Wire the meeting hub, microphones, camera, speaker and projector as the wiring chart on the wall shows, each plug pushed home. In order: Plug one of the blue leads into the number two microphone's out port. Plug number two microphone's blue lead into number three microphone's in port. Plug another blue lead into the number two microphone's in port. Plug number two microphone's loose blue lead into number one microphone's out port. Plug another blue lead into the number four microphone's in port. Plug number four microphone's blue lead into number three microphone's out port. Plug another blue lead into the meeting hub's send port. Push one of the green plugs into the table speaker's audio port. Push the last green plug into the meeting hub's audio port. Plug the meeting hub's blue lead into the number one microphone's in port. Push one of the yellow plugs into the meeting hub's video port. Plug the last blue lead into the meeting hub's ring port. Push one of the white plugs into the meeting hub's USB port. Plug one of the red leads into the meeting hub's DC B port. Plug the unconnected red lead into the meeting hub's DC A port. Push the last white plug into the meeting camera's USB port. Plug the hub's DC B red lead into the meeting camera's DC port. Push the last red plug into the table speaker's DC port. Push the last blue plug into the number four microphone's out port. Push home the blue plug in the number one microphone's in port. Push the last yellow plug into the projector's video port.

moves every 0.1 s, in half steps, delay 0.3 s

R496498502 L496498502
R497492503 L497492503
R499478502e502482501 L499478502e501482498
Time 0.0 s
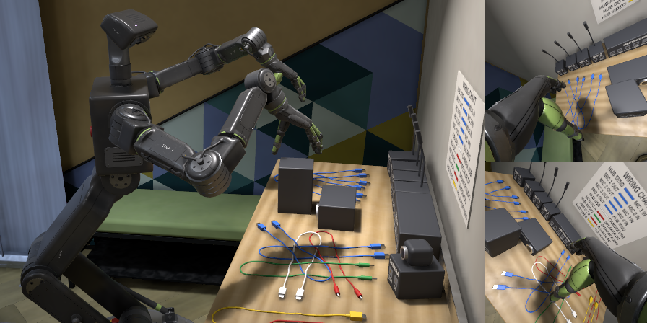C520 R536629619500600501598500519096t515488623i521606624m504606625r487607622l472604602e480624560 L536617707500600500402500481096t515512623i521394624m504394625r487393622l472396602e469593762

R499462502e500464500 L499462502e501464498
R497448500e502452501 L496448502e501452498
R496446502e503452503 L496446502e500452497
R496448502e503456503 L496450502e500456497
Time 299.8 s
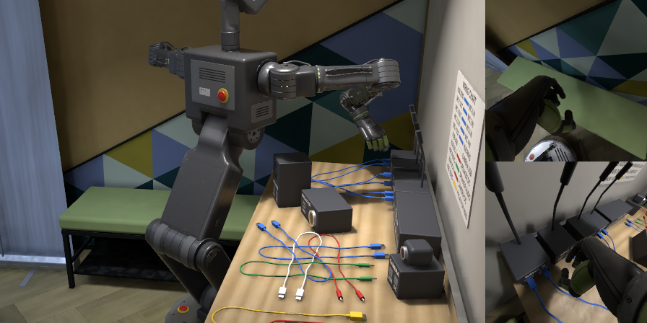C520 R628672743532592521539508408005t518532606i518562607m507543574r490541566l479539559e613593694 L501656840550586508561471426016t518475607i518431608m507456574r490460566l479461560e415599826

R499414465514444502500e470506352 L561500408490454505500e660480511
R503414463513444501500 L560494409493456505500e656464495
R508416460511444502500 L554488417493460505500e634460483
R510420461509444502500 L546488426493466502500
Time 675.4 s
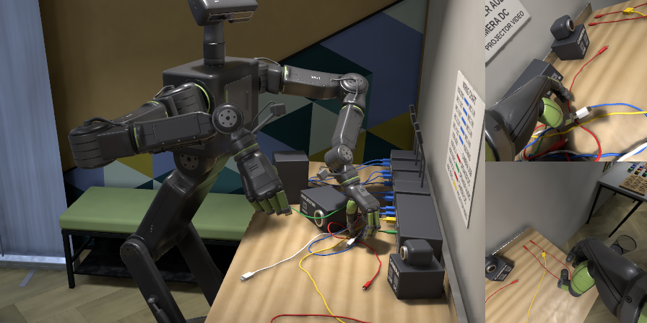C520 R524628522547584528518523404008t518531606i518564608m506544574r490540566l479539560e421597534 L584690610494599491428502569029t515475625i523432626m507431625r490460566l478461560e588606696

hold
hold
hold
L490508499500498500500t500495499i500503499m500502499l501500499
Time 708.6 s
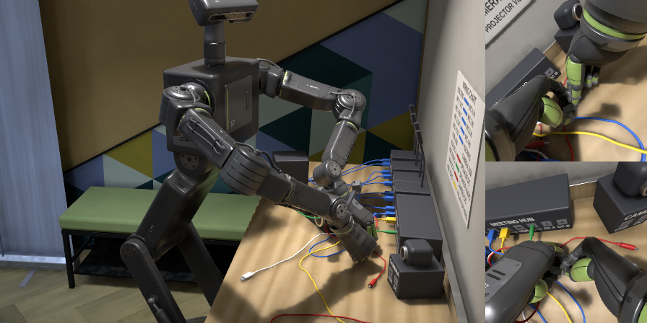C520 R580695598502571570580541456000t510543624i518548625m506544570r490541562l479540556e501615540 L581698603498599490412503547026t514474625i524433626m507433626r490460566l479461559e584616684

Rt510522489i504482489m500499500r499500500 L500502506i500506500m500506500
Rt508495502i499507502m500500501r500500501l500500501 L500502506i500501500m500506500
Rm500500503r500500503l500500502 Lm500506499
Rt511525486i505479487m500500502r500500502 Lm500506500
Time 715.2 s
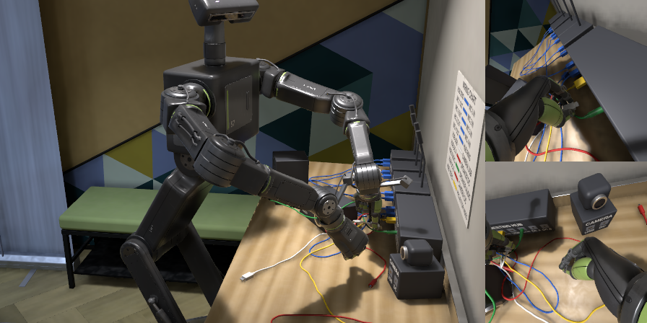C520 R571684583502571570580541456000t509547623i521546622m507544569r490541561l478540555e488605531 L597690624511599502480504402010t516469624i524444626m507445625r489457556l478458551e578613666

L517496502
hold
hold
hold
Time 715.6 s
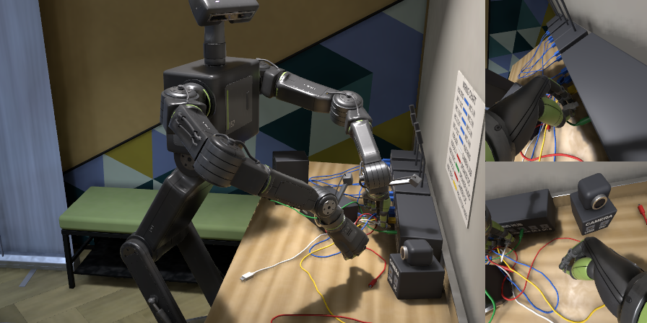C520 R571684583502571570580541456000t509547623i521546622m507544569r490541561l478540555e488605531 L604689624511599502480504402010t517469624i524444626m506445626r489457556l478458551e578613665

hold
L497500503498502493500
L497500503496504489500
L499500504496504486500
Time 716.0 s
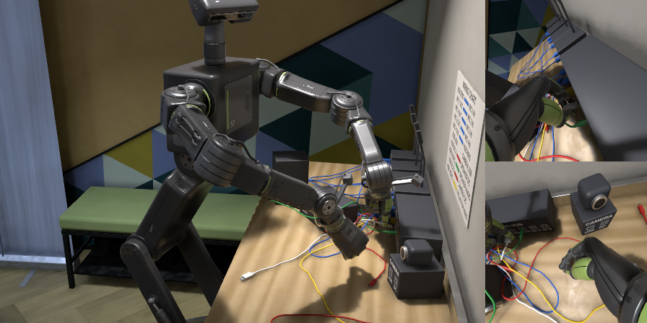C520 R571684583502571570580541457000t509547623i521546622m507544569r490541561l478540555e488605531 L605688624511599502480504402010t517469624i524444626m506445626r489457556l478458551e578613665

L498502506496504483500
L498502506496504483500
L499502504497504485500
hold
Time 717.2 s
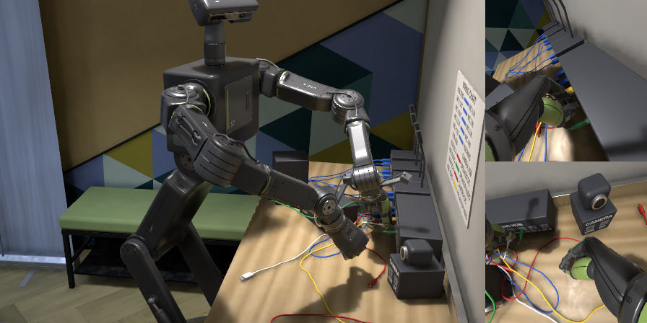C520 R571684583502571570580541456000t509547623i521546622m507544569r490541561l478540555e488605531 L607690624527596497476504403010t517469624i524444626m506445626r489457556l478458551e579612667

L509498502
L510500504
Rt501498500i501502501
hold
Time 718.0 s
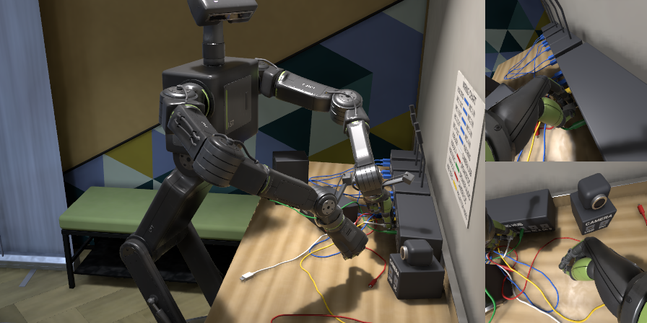C520 R571684583502571570580541456000t509547623i522547622m507544568r490541561l478540555e488605531 L607689623527596497476504403010t517470624i524444626m506446626r489457556l478458551e579612667

Rt502499501
hold
Ri500501500
L505500504
L500500506498498499500
L498500506
L495500506
L495500506
Rt502500501 L495500506
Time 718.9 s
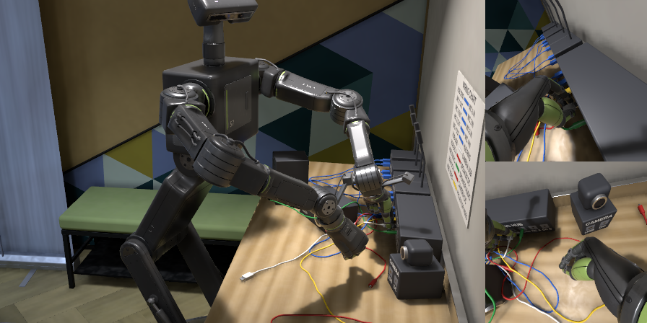C520 R571684583502571570580541456000t509547623i522547623m507544568r490541561l478540555e488606531 L607689623527596497476504403010t517470624i524444626m506446626r489457556l478458551e579612667

hold
hold
Rt502500500
hold
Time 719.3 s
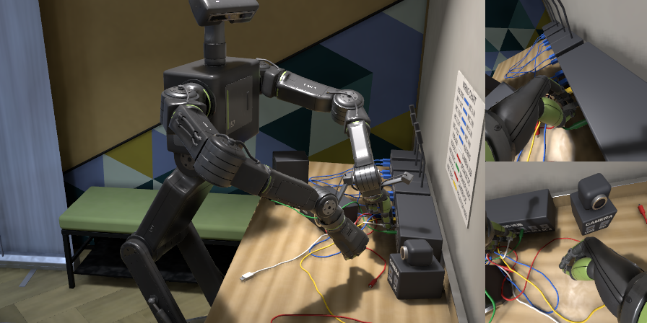C520 R571684583502571570580541457000t509547623i522547623m507544568r490541561l478540555e488605531 L607690624527596497477504403010t517470624i524444626m506446626r489457556l478458551e579612667

hold
R517500499
R535502496
R552504492
R559504490
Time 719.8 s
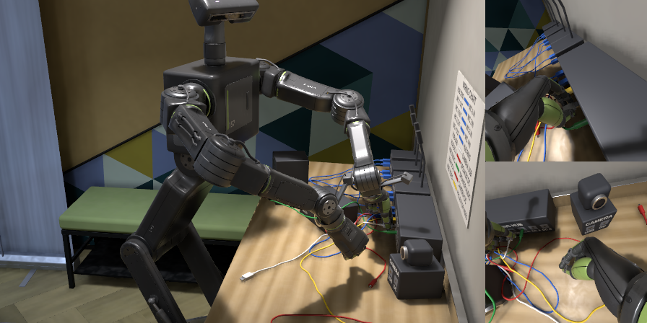C520 R571684582502571570580541456000t510547623i522548623m507544569r490541561l478540555e488605531 L607690624527596497476504403010t517470624i524444626m506446626r489457556l478458551e579612667

R564504490
R562504490
R552504492
R542500491
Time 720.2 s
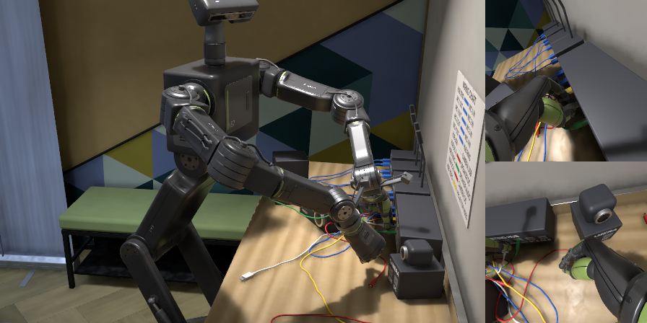C520 R583685580502571571580541457000t510547623i522548623m507544569r490541561l478540555e495608535 L607690624527596497476504403010t517470624i524444626m506446626r489457556l478458551e579612667

R528500490
R516502490 Lt506445464
hold
hold
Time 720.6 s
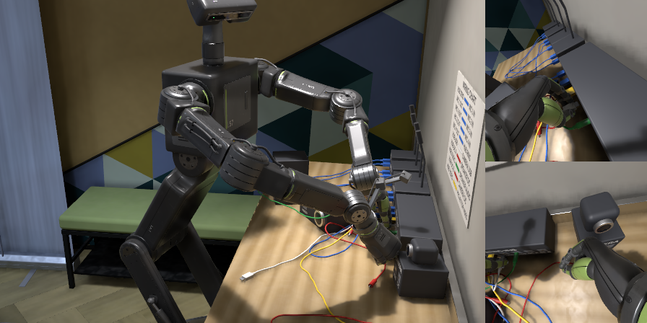C520 R592686579504571570580540455000t510547624i522547623m507544568r490541561l478540555e502613540 L606689624528596497476504403010t517470624i524444626m506446626r489457556l478458551e579613667

hold
hold
hold
hold
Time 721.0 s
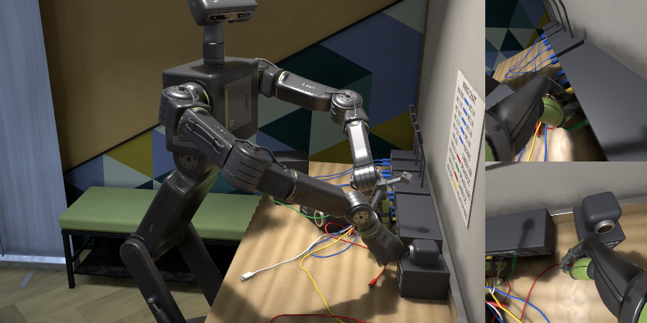C520 R593687579504571570580540455000t510547624i522547623m507544568r490541561l478540555e503613540 L607690624527596497476504403010t517470624i524444626m506446626r489457556l478458551e579613667

hold
hold
hold
hold
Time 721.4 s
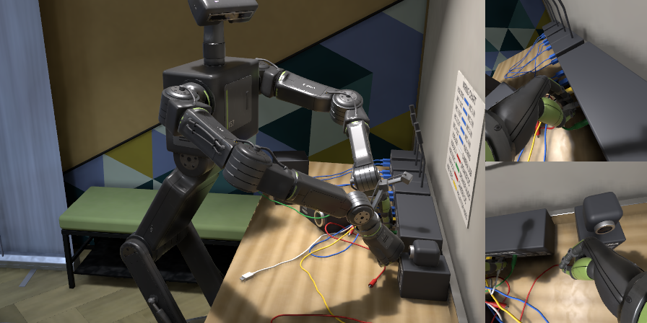C520 R593687579503571570580540456000t510547624i522548623m507544568r490541561l478540555e503613541 L607690624527596497476504403010t517470624i524444626m506446626r489457556l478458551e579613667

hold
hold
hold
L500498503
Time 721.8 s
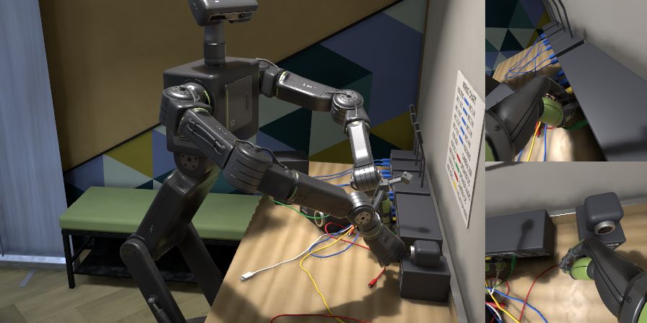C520 R594687578503571570580541456000t510547624i522548623m507544568r490541561l478540555e503613541 L607690624527596497476504403010t517470624i524444626m506446626r489457556l478458551e579612667

L503498503500498500500
L504498501
L504500501500498500500
R500496500 L506498502500498500500
L506498502498498499500
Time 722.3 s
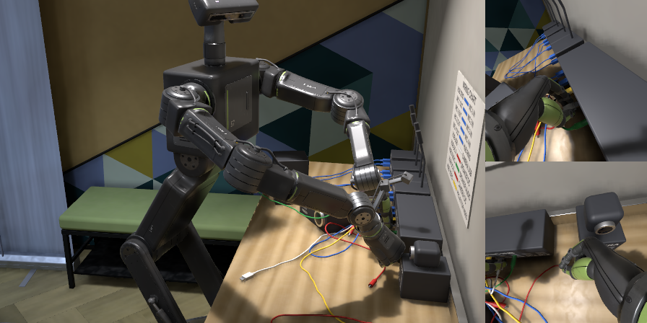C520 R594687578502571571580541456000t510547624i522548623m507544568r490541561l478540555e503613540 L607689624527596497477504403010t517470624i524444626m506446626r489457556l478458551e579612667

L506500502
hold
L506502502500498500500
hold
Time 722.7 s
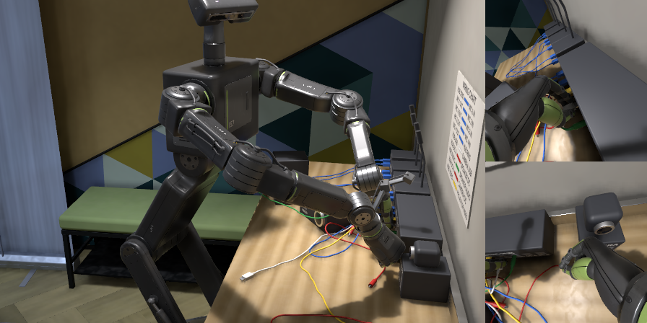C520 R594687578502571571580541456000t510547624i522548623m507544568r490541561l478540555e503613541 L607689624527596498479504402010t517470624i524444626m506446626r489457556l478458551e579613666

L506502502
hold
L506502502
L507500504
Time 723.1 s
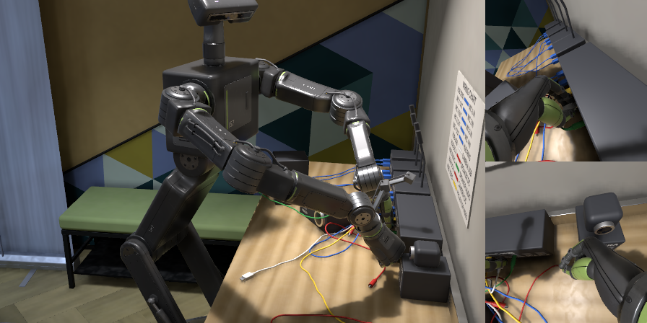C520 R593687578502571571580541456000t510547624i522548623m507544568r490541561l478540555e503614541 L607689623527596498480504402010t517470624i524444626m506446626r489457556l478458551e578613666

hold
L507502504
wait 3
L506500502504500498500
L506500502508500497500
L506500502511502496500
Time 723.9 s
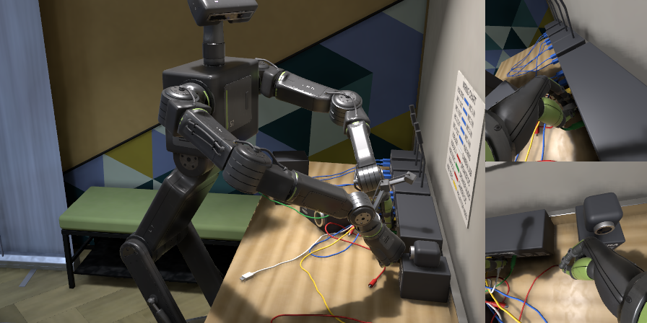C520 R593687578502571571580541456000t510547624i522548623m507544568r490541561l478540555e503614541 L608689623527596498480504402010t517470624i524444626m506446626r489457556l478458551e578613666

L506502502511502496500
L505502504510500498500
L505502504
L506504505496500499500
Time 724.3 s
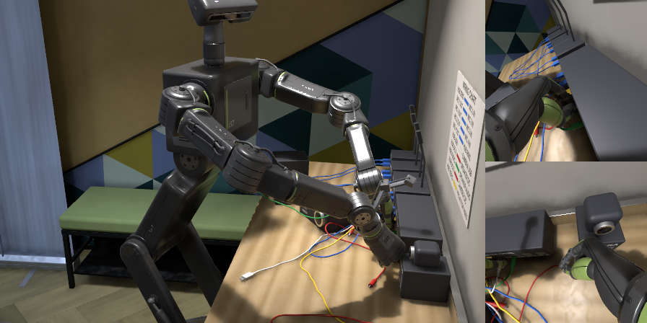C520 R594687578502571571580541456000t510547624i522548623m507544568r490541561l478540555e503614541 L608689623528596504480510403010t516470624i524445626m506446626r489457556l478458551e577614663

L506504505487500499500
L506502505482500503500
L506502505483500504500
L506504502500500500500
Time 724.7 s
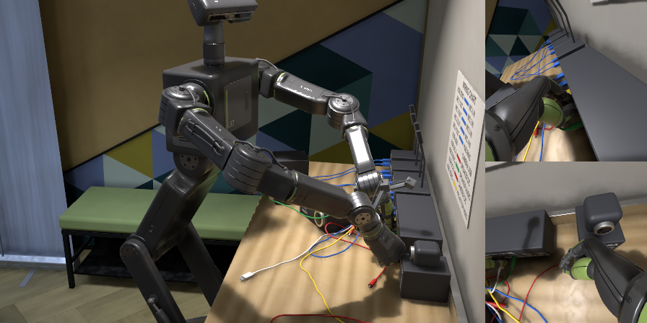C520 R593687578502571571580541456000t510547624i522548623m507544568r490541561l478540555e503613541 L608689623529596505480511403010t516470624i524445626m506446626r489457556l478458551e575614661

L507504501517500496500
L507502501517502496500
hold
hold
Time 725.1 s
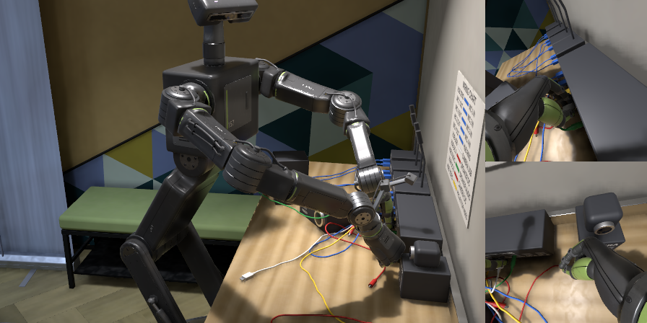C520 R594687578502571571580541456000t510547624i522548623m507544568r490541561l478540555e503614541 L608689623528596502480507402010t516470624i524445626m506446626r489457556l478458551e578613665

hold
hold
hold
hold
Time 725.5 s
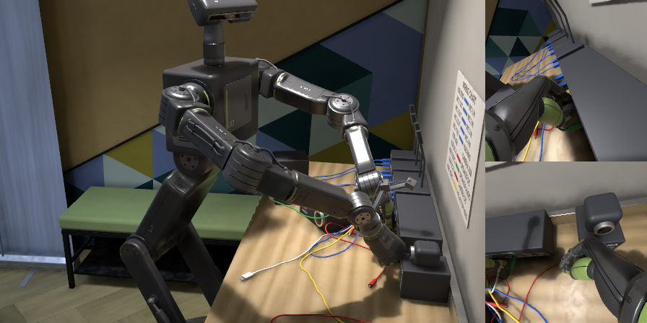C520 R594687578502571571580541456000t510547624i522548623m507544568r490541561l478540555e503614541 L608689623529596507479513403010t515470624i524445626m506445627r489457556l478458551e575614661

L506502502501498498500t510443462m497530479
L506502502504498498500t510442460i493531482m497530478e489516491
L507502504505498497500e488520490
L509502502503498497500e491516492
L510502504497498497500e499506502
L510504504489496498500e508496512
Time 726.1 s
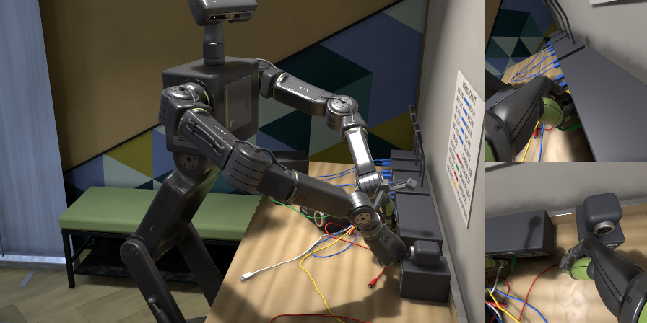C520 R593687578502571571580541456000t510547624i522548623m507544568r490541561l478540555e503614541 L608689623529595509480515403010t515470624i524445626m506445627r489457556l478458551e574615660

L510502504486496498500
L512502505484498500500
L512502505489498498500
L513502503
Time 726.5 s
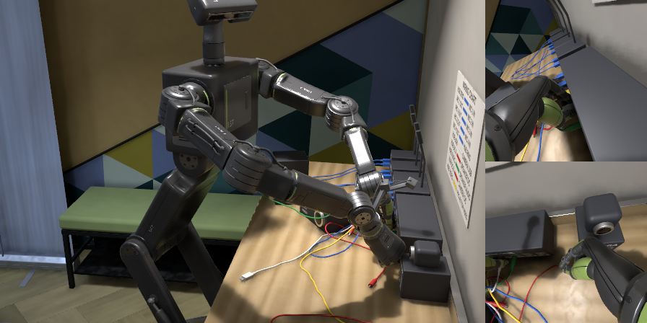C520 R593686578502571571580541456000t510547624i522548623m507544568r490541561l478540555e503613541 L609689623530595506483511402010t514470624i523445626m506445627r489457556l478458551e575616661

L511504502500498497500
L511504502503498497500
L511502502501500498500
hold
